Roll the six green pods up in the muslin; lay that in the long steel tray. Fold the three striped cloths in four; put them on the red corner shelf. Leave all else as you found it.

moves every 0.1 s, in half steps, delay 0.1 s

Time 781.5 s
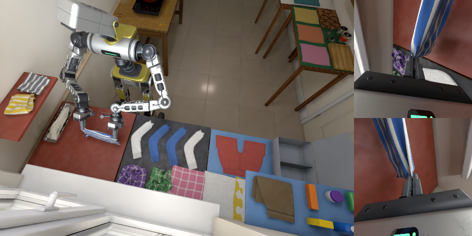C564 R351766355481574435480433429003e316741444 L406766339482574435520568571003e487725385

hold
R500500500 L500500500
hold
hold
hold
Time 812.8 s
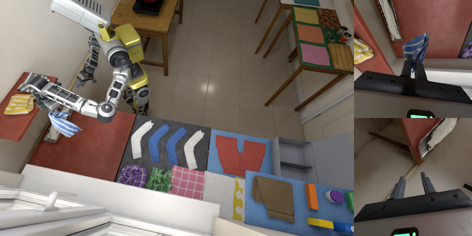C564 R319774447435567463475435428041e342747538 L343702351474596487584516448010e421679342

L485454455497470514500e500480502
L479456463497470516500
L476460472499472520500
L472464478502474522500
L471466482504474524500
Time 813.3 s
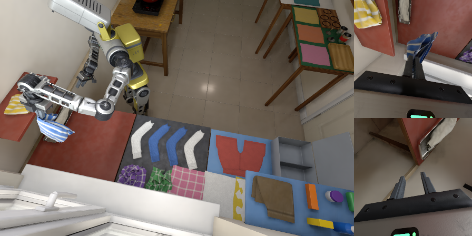C564 R319774447435567463475435428041e342747538 L338690341464591478592530473004e420675343

L467466486504474526500
L465466489504474526500
L463466491502476524500
L463466491502476524500
L463466489504476526500
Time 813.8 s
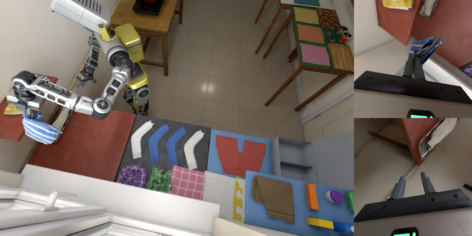C564 R319774447435567463475435428041e342747538 L329681338450581470586551497004e417674344

L463468489504476526500
L463472489504474526500
L459476491504476524500
L449482490501482520500
L441488490501490516500e461488515
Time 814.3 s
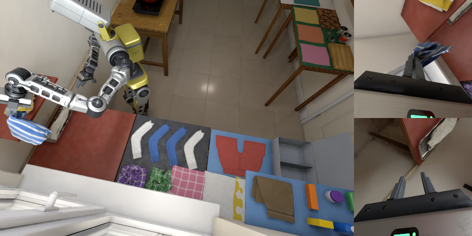C564 R319774447435567463475435428041e342747538 L318673335441570460570569517004e411673345

L437494493501494512500
L437496493501494512500
L435502495501494512500
L435504493501494512500
L435504493501494512500
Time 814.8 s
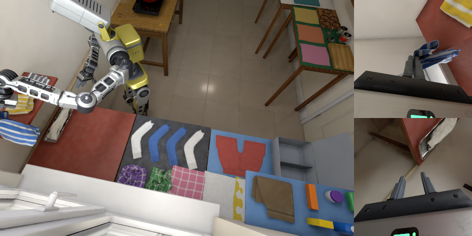C564 R319774447435567463475435428041e342748538 L300672332436563457560577523004e400671350

L435502493501494512500
L435502495501494512500
L435502495501494512500
L435502493501494512500
L437502495501494512500
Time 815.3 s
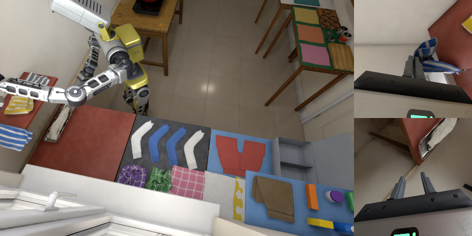C564 R319774447435567463475435428041e342748538 L282672330432557454550582527004e386671359

L452502496501496510500
L468500496500498506500
L484498497
hold
L500500500
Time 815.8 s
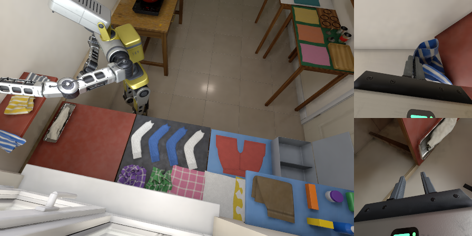C564 R319774447435567463475435428041e342748538 L272673329430553453544585529004e376670369

hold
hold
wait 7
L514498497
L528498494502498500500
L541498489
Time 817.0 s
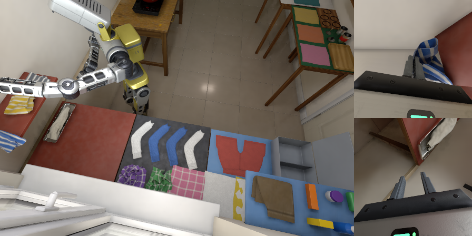C564 R319774447435567463475435428041e342748538 L273673329430553453544585529004e378670367

L551496488502500498500
L555494488e549502456
L555494488502500498500e549500462
L555496490e550504464
L556498492502500498500
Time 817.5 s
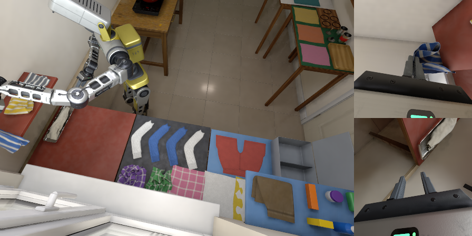C564 R319774447435567463475435428041e342748538 L287671326431555453545584531004e390672356

L556502496504500496500
L556502498504500494500
L556502500505500492500
L558502502505502492500
L558502502505500492500
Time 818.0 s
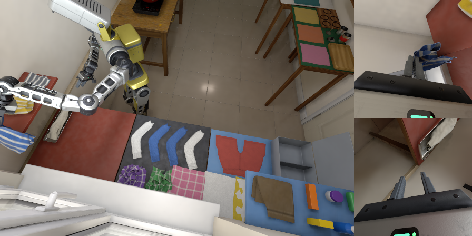C564 R319774447435567463475435428041e342748538 L303672325433559454549581533004e403674349

L556506504505500492500
L555508506505500492500
L555514508505500492500
L555520510508498493500
L551524512510496493500
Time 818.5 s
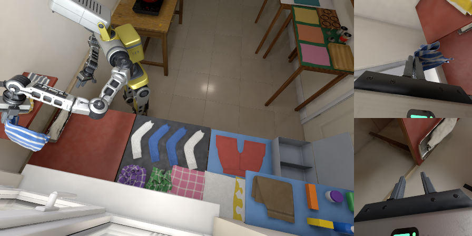C564 R319774447435567463475435428041e342748538 L318674327438566458555575537004e414675344

L547528515512494493500
L545534517512494493500e538506493
L544536519510494495500
L544536519510494495500
L542536519512494493500
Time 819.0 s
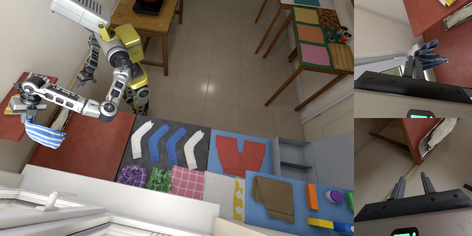C564 R319774447435567463475435428041e342748538 L332682331443573461556569546004e425678342

L542536519510494493500
L540536521510494493500
L540538523510494493500
L538538523507490491500
L538538523505488492500
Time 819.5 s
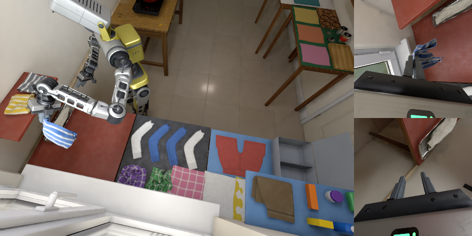C564 R319774447435567463475435428041e342748538 L343692337450579465557561556004e433682341

L534540528503488490500
L534540528503488490500
L534538528503488490500
L534538528505488490500
L534538528505488490500
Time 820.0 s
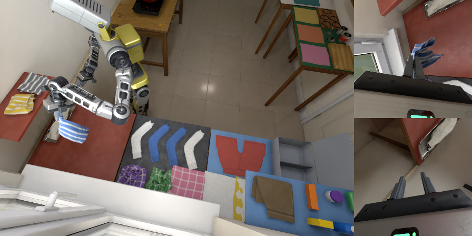C564 R319774447435567463475435428041e342748538 L353703344461584462555554564004e437684342

L534538528503488490500
L528530522503490492500
L517520515502492494500
L509510507
L502502502502500498500
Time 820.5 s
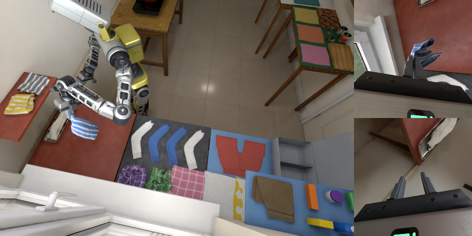C564 R319774447435567463475435428041e342748538 L361712350472588461552548571004e438685342

L500500500
hold
hold
hold
hold
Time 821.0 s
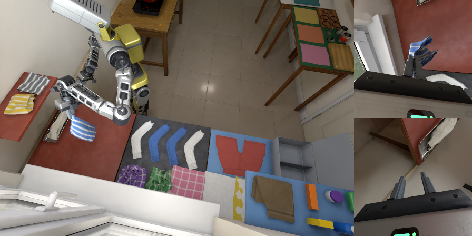C564 R319774447435567463475435428041e342748538 L361712351473588462552547572004e438685342

hold
hold
hold
hold
hold
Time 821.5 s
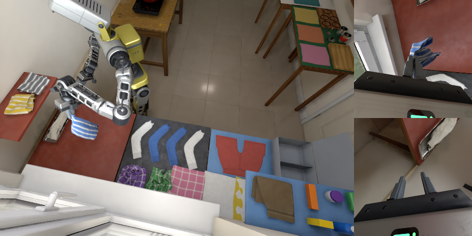C564 R319774447435567463475435428041e342748538 L361712351473588462552547572004e438685342

hold
hold
hold
hold
hold
